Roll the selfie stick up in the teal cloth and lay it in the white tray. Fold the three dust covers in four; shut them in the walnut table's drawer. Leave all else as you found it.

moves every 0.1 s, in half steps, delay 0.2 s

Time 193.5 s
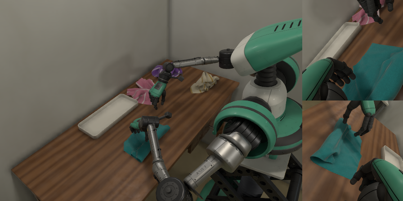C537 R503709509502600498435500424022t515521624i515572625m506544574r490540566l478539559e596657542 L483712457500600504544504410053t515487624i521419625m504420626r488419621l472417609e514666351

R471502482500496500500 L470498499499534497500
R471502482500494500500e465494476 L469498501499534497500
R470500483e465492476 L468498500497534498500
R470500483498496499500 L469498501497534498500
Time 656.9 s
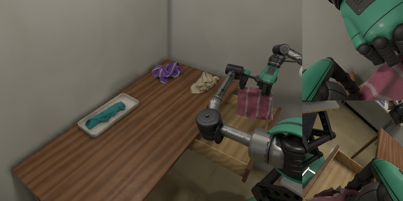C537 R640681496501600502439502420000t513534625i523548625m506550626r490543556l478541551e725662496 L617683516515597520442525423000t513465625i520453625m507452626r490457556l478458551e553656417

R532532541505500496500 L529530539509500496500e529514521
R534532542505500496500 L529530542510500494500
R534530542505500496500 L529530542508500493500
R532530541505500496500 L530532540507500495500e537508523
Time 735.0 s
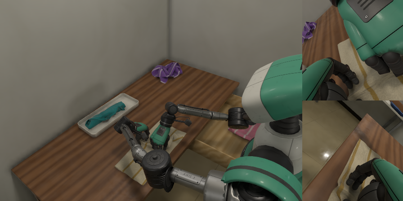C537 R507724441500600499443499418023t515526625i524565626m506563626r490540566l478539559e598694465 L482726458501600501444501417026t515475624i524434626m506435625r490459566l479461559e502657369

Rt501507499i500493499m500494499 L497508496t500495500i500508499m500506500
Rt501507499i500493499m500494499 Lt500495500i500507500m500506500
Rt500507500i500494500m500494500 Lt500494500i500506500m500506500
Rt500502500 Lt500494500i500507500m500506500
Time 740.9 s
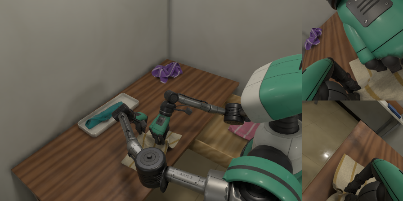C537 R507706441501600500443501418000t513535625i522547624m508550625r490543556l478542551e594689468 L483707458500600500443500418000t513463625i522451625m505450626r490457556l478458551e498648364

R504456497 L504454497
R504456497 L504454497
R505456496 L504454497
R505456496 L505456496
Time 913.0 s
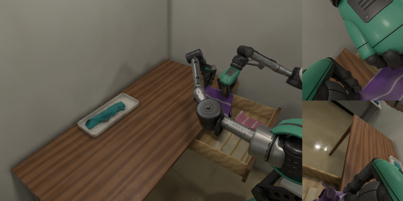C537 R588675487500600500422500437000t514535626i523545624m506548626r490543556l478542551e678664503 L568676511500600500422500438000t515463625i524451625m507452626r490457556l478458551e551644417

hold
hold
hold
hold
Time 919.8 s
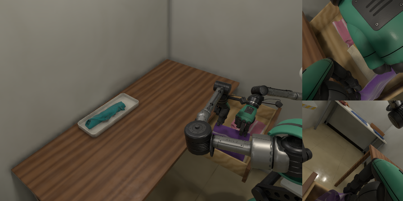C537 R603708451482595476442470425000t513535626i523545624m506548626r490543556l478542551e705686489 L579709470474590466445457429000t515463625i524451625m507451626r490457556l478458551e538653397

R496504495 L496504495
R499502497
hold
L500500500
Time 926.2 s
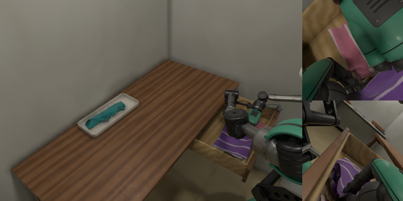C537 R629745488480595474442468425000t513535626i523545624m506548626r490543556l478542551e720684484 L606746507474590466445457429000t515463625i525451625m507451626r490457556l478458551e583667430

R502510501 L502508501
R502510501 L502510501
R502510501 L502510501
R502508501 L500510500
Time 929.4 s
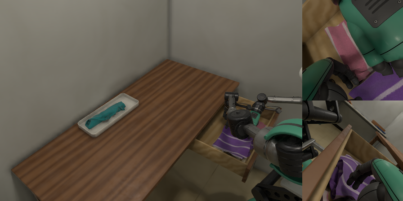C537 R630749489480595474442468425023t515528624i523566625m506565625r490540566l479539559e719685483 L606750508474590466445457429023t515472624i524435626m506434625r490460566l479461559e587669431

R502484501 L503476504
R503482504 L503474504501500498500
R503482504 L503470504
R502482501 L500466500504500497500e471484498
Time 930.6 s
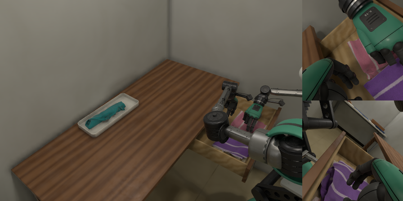C537 R631734491482596478440472425023t515528624i523566625m506565625r490540566l479539559e725677487 L601720503487598483443478421023t515472624i524435626m506434625r490460566l479461559e554661415

R499440502509506492500 L444464445511488492500
R501444503509508492500 L443466443511488492500e448490418
R501450503507510492500 L441468442510486494500e452486413
R500458504506512494500 L440468443510486494500
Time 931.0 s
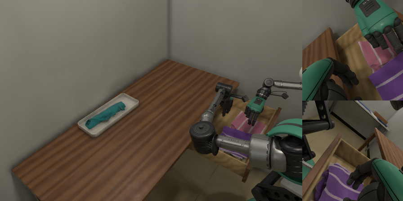C537 R631723491487598485436480426023t515528624i523566625m506565625r490540566l479539559e727672489 L591711494493599492448490415023t515472624i524435626m506434625r490460566l479461559e544661403

R501468507505516496500 L441470442508486493500
R501474510505520496500 L441468442508486493500
R501478510502520497500 L440468443510486494500
R501480510502522497500 L440470443511486492500
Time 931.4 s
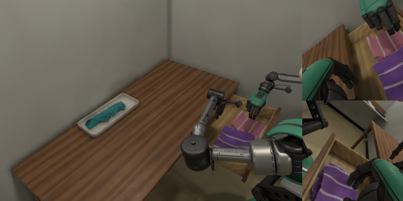C537 R632714492491599491428487431023t515528624i523566625m506565625r490540566l479539559e730666490 L579704481498600500457499410023t515472624i524435625m506434625r490460566l479461559e534658383

R500482512502522497500 L438474442512486495500
R500482512501522498500 L438478442514484496500
R500482509501522498500 L436480443514484496500
R501482510502522497500 L436484443514482496500
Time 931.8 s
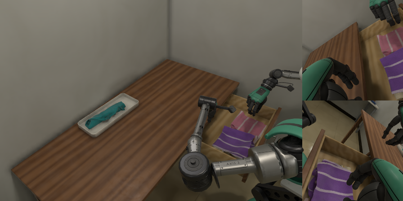C537 R632710495493600494418490444023t515528624i523566625m506565625r490540566l479539559e733661490 L565698469502600509468509406023t515472624i524435625m506434625r490460566l479461559e532655362

R500482512504522497500 L436484443515482497500
R500482512503522499500 L436486443515482497500
R501484510501520498500 L435486445514480496500
R500486509501518498500 L438486447513482498500
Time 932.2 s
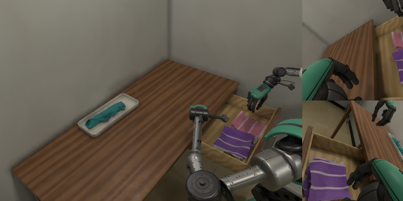C537 R632706497494600497409493458023t515528624i523566625m506565625r490540566l479539559e736656489 L551694457503598521481521404023t515472624i524435625m506434625r490460566l479461559e535649341

R499488506501514498500 L446486453513484498500
R500492504501510498500 L455488461510486499500
R503496504 L471494474505492498500
R502498501500502500500 L486498488503496499500
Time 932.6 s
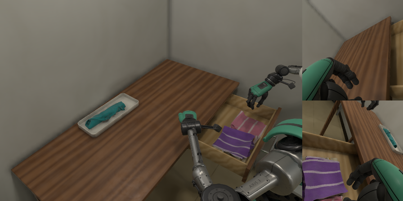C537 R632703499494600498405494471023t515528624i523566625m506565625r490540566l479539559e737652489 L538691446501595531494531405023t515472624i524435625m506434625r490460566l479461559e541640326

L495500497
hold
hold
hold
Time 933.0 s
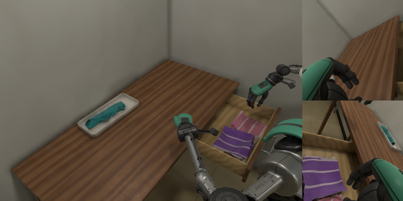C537 R632703500495600498404495473023t515528624i523566625m506565625r490540566l479539559e738651489 L534690443500594534499534406023t515472624i524435625m506434625r490460566l479461559e544637322

hold
Re499512497
Re498526495
R500500500e498536492
Re497542489
Re493548487
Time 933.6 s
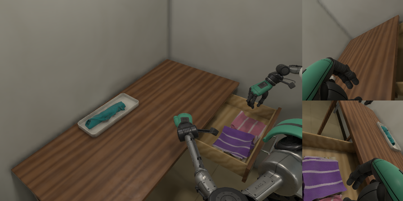C537 R632703500495600498404494473023t515528624i523566625m506565625r490540566l479539559e738653488 L534690443500594534499534406023t515472624i524435625m506434625r490460566l479461559e544638322

R505502498500502500500t500496500i500505500m500505500e499536486
R517508494495506502500e517502482
R527512488491510504500t500496500e534486473
R535516483488514505500e535514453
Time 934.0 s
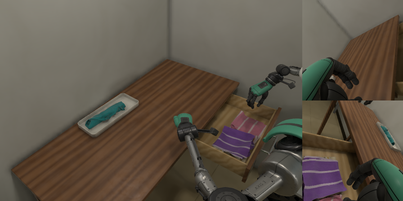C537 R632703500495600498404494474024t515527624i523566625m506566625r490540566l479539559e737662485 L534690443500594534499534406023t515472624i524435625m506434625r490460566l479461559e544638322

R543520481485516506500e536544433
R550524480483518506500e534554416
R557528477480520507500
R558528475480522507500
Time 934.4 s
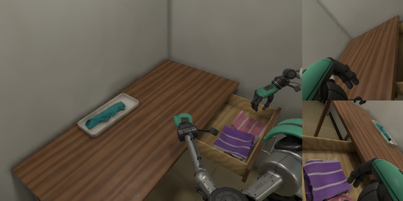C537 R639706496490599490402488484032t515523624i523570625m506570625r490540566l479539559e744665475 L534690443500594534499534406023t515472624i524435625m506434625r490460566l479461559e544638322

R558528475479522504500
R556528474481520505500
R553528475482520508500
R545532473487522511500
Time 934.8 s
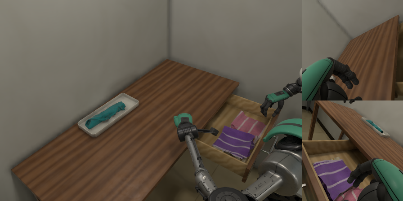C537 R652712491482596478402482502032t515523624i523570625m506570625r490540566l479539559e750675453 L534690443500594534499534406023t515472624i524435625m506434625r490460566l479461559e544637322

R536534470494524510500
R528536467499526511500
R521538466502528513500
R518540464506528515500
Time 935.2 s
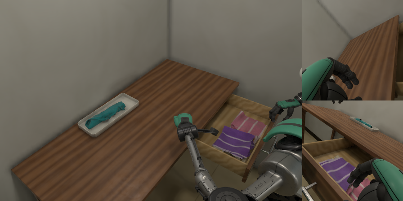C537 R661719484470592473405475521032t515523624i523570625m506570625r490540566l479539559e751678430 L534690443500594534499534406023t515472624i524435625m506434625r490460566l479461559e544638322

R518540464506528515500
R517540466506528515500e466480405
R517538466507528513500e460478416
R515534469506526510500e454484423
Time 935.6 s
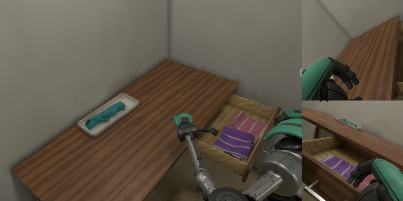C537 R665727478456588484415465540032t515523624i523570625m506570625r490540566l479539559e744677406 L534690443500594534499534406023t515472624i524435625m506434625r490460566l479461559e544637322

R511528476504520509500
R507518483503512506500
R504508493501506503500
R501504498499502502500
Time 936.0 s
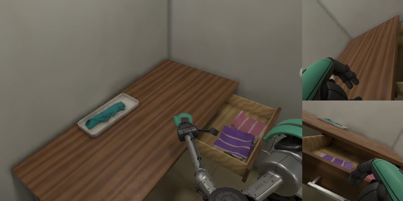C537 R668735471446584498428455554032t515523624i523570625m506570625r490540566l479539559e733673388 L534690443500594534499534406023t515472624i524435625m506434625r490460566l479461559e544638322

hold
hold
hold
R498500499
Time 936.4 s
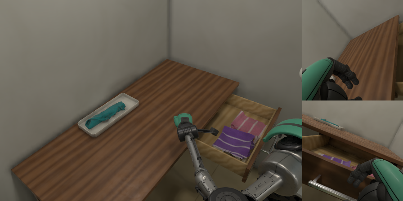C537 R669736471445584499430455555032t515523624i523570625m506570625r490540566l479539559e733673387 L534690443500594534499534406023t515472624i524435625m506434625r490460566l479461559e544638322

R496504500
R495508502
R493510501
R494508499
R494508499
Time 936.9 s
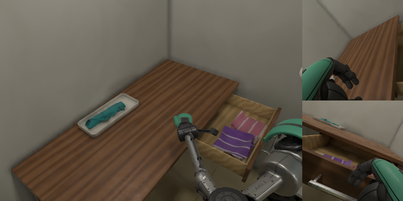C537 R668737471445584499430455555032t515523624i523570625m506570625r490540566l479539559e732674388 L534690443500594534499534406023t515472624i524435625m506434625r490460566l479461559e544638322

R493508501
R493508501
R493508501
R494508499
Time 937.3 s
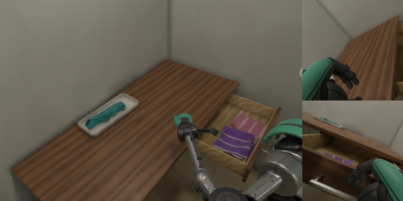C537 R666739471445584499430455555032t515523624i523570625m506570625r490540566l479539559e732675388 L534690443500594534499534406023t515472624i524435625m506434625r490460566l479461559e544638322

R494508499
R493508501
R493510501
R493510501
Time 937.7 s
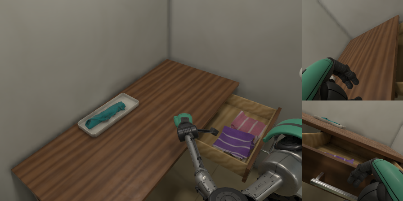C537 R665741471445584499430455555032t515523624i523570625m506570625r490540566l479539559e731677389 L534690443500594534499534406023t515472624i524435625m506434625r490460566l479461559e544638322

R495508502e507502508
R496508500e514498512
R494508499e510500510
R493508501e507502508
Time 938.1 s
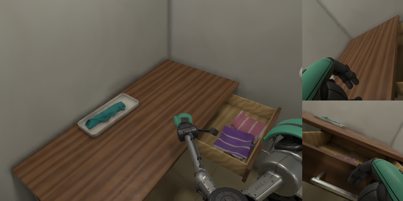C537 R663743471445584499430455555032t515523624i523570625m506570625r490540566l479539559e731678390 L534690443500594534499534406023t515472624i524435625m506434625r490460566l479461559e544638322

R493508501e508502509
R494508499e508500509
R494510499e508500509
R493508501e508502511
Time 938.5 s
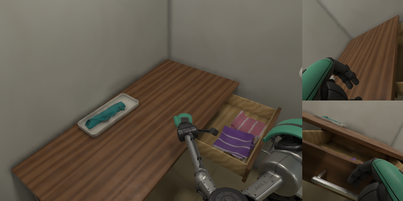C537 R662745471445584499430455555032t515523624i523570625m506570625r490540566l479539559e734678392 L534690443500594534499534406023t515472624i524435625m506434625r490460566l479461559e544638322

R495508502e509502512
R493508501e508502509
R494508499e506502510
R494508499e506502510
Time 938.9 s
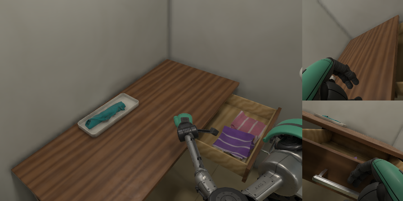C537 R660747471445584499430455555032t515523624i523570625m506570625r490540566l479539559e735678395 L534690443500594534499534406023t515472624i524435625m506434625r490460566l479461559e544638322

R494508499e506502510
R495508502e507502508
Re508500509
hold
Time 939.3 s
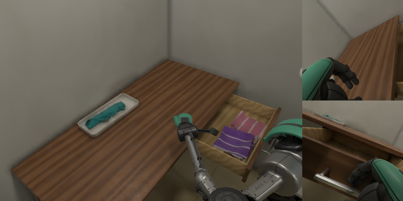C537 R659749471445584499430455555032t515523624i523570625m506570625r490540566l479539559e737679397 L534690443500594534499534406023t515472624i524435625m506434625r490460566l479461559e544638322

R500500500
hold
hold
Rt500502500i500499500m500499500
Rt500505500i500496500m500495500
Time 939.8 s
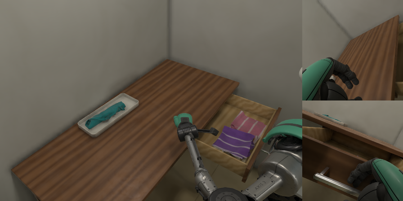C537 R659749471445584499430455555032t515523624i523570625m506570625r490540566l479539559e738679398 L534690443500594534499534406023t515472624i524435625m506434625r490460566l479461559e544638322

hold
Rt500504500i500496500m500495500
Rt500504500i500496500m500495500
Rt500504500i500496500m500495500
Rt500504500i500496500m500495500
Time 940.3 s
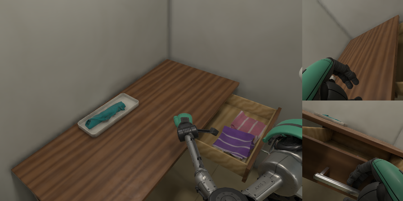C537 R658749471445584499430455555022t515528624i523566625m506565625r490540566l479539559e738679398 L534690443500594534499534406023t515472624i524435625m506434625r490460566l479461559e544638322

Rt500504500i500496500m500495500
Rt500504500i500496500m500495500
Rt500504500i500496500m500495500
Rt500504500i500495500m500497500
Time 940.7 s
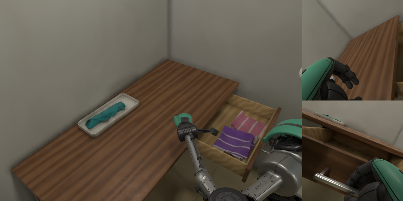C537 R659749471445584499430455555011t515533624i523561625m506558625r490540566l479539559e738679398 L534690443500594534499534406023t515472624i524435625m506434625r490460566l479461559e544638322

Rt501511496i499495498m500495497r500500499
Rt503526489i498488495m499488493r500500497l500500498
Rt505538479i497482491m498482489
Ri497481491m498482489r500500497l501500497
Rt506536480m498481490r500500497
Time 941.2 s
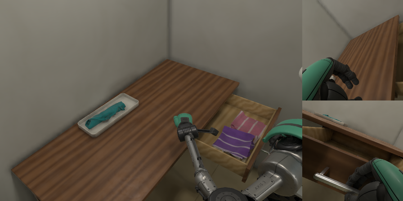C537 R658749471445584499430455555005t515537624i523558625m506556625r490540565l479539559e738679398 L534690443500594534499534406023t515472624i524435625m506434625r490460566l479461559e544638322

R501494498r500500497l501501498
Ri494481492m497483490r500500497l500500498
Ri494481491r500500497l500500498
hold
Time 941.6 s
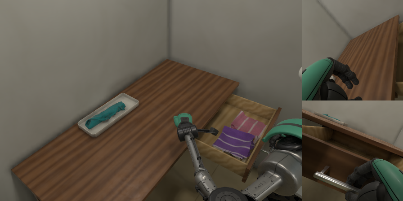C537 R658750471445584499430455555000t515539623i526557625m506552624r490540561l479540556e737680398 L534690443500594534499534406023t515472624i524435625m506434625r490460566l479461559e544638322

Ri502481491r500501497l500501498
hold
hold
Rt506533482r500501499l500501499
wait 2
R499488502t506533481i502482492r499501499l500501499
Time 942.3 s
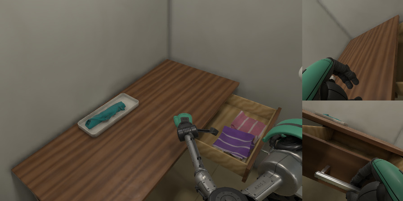C537 R658751471445584499430455555000t515541622i518556624m506552624r490541557l478541552e737680398 L533690443500594534499534406023t515472624i524435625m506434625r490460566l479461559e544638322

R494488506
R485490514501500498500
R474490522499500497500
R463488530i502487494m499491494r500501500
R458490534497500496500
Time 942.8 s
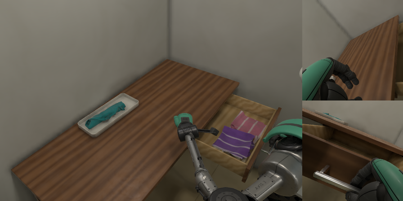C537 R657751472446584499429456555000t515540623i518551623m506546621r490542556l478542551e738681399 L534690443500594534498534406023t515472624i524435625m506434625r490460566l479461559e544638322

R458492534
R457492531499500497500
R459492532
R459492532t504534481i498486493m499492495
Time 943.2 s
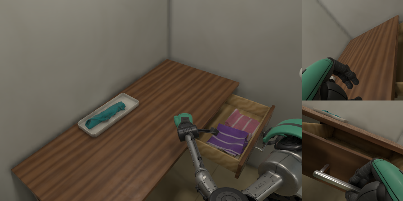C537 R649752478448585497428458556000t516541622i521551623m505544620r490543556l478542551e739685408 L534690443500594534498534406023t515472624i524435625m506434625r490460566l479461559e544638322

R459492532500500500500
R459494532
R459494532t504534481m499493496
R459494532
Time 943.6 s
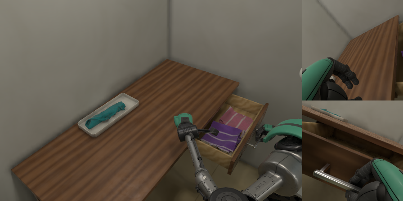C537 R641752484448585497428458556000t516542622i521551623m506544620r490543556l478542551e738690417 L534690443500594534499534406023t515472624i524435625m506434625r490460566l479461559e544638322

R459494532
R459496532
R461496533
R461498533
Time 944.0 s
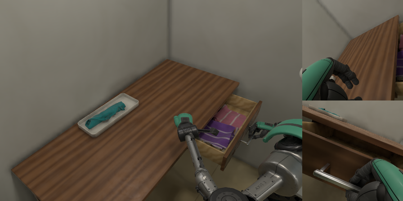C537 R633752490448585497428458555000t516542622i521551623m505543620r490543556l478542551e734695424 L534690443500594534499534406023t515472624i524435625m506434625r490460566l479461559e544638322

R458500534
R458500534498500499500
R461500533
R461502533
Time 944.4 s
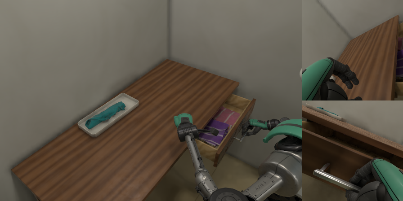C537 R626752496448585497428458555000t516543622i521551623m505543619r490543556l478542551e728700430 L534690443500594534499534406023t515472624i524435625m506434625r490460566l479461559e544638322

R461504533m499493496
R461504533
R461506533
R461506533t504534481i499485493
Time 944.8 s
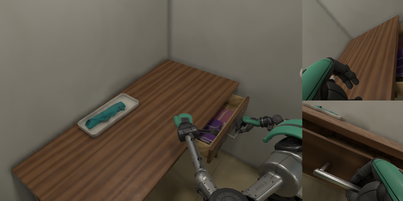C537 R618752502448586497428458555000t516543622i521551623m505542620r490543556l478542551e721705435 L534690443500594534499534406023t515472624i524435625m506434625r490460566l479461559e544638322

R461508533498500499500
R461508533
R463508532
R468510528499502502500
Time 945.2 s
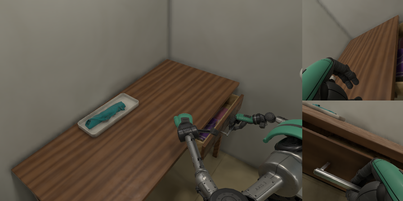C537 R610752507449586498427458554000t516543622i518552623m505542620r490543556l478542551e714708440 L534690443500594534499534406023t515472624i524435625m506434625r490460566l479461559e544638322

R476510523
R485508514499498502500
R492508509
hold
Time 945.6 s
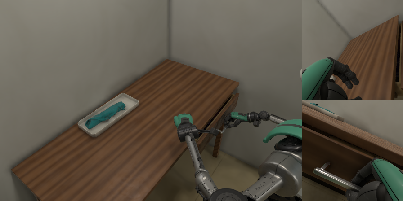C537 R604752512448586500428457554000t516543622i518552624m505542620r490543556l478542551e708709444 L534690443500594534499534406023t515472624i524435625m506434625r490460566l479461559e544638322

R496508507
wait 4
R496508507
R493508508
R490506510
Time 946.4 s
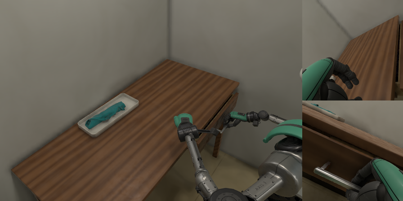C537 R604752512448585500427456553000t516543622i518552624m505542620r490543555l478542551e708709446 L534690443500594534499534406023t515472624i524435625m506434625r490460566l479461559e544638322

R489506512
R489506512
R489506512
R489506512
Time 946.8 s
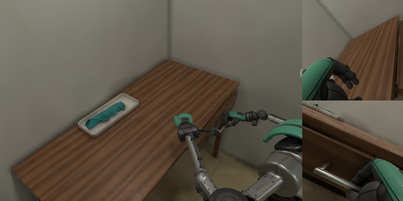C537 R602752513448585500428456553000t516543622i518552624m505542620r490543555l478542551e706709446 L534690443500594534499534406023t515472624i524435625m506434625r490460566l479461559e544638322

R489506512
R489506512
R489506512
R489506512
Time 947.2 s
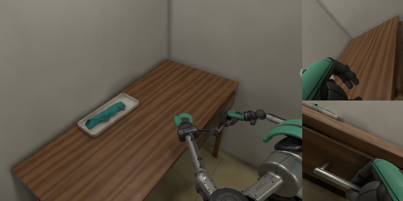C537 R601752515448585500428456553000t516543622i518552624m505542620r490543555l478542551e705710448 L534690443500594534499534406023t515472624i524435625m506434625r490460566l479461559e544638322

R489506512
R489506512
R489506512
R488506514
